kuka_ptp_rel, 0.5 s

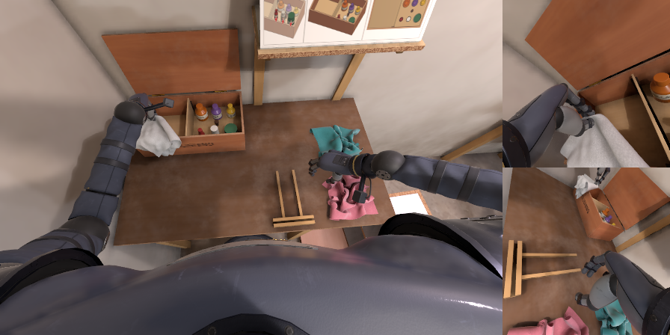R joints 7 75 -54 117 54 -22 -6, 343 -267 133, 1 1 -100, 65 76 1, 40, tips 15 19 124, 23 74 125, 7 74 125, -10 40 66, -21 39 59. L joints 19 24 -18 87 -1 -58 39, 630 306 169, 20 6 -98, -93 -29 -21, 0, tips 14 -34 125, 24 -48 125, 6 -50 125, -10 -43 56, -22 -42 51. Torso joints 893. Base. Head -6 66. Camera 110 -6 781, 41 -4 -91, -10 -100 0

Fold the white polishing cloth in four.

R: PTP_REL {A1 -0.03, A2 0.01, A3 0.02, A4 0.03, A5 -0.07, A6 -0.01, A7 0.06}
L: PTP_REL {A1 3.70, A2 -1.15, A3 -2.73, A4 -7.18, A5 3.25, A6 6.88, A7 -4.31}
L: GRIP(0.0)
